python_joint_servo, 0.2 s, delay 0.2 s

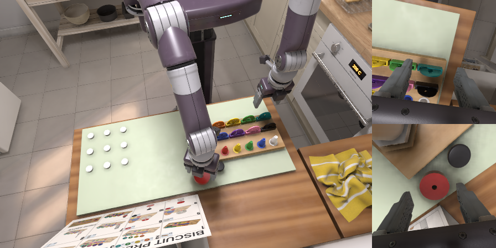R joints -8 74 16 47 0 42 38, 576 -112 67, 0 0 -100, 50 87 0, 72. L joints -3 33 46 86 0 22 2, 388 172 117, -12 0 -99, 1 100 0, 69. Torso joints 901. Base. Camera 824 -169 776, -53 5 -85, 19 98 -6
right.servo_j([-0.148, 1.299, 0.287, 0.820, 0.003, 0.730, 0.669])
right.gripper.move(0.072)
left.servo_j([-0.050, 0.578, 0.802, 1.503, 0.004, 0.377, 0.039])
left.gripper.move(0.069)
torso.move(0.901)
base.move(0.000, 0.000, 0.000)

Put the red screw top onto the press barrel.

right.servo_j([-0.148, 1.358, 0.274, 0.778, 0.003, 0.724, 0.669])
left.servo_j([-0.050, 0.579, 0.801, 1.502, 0.004, 0.378, 0.038])
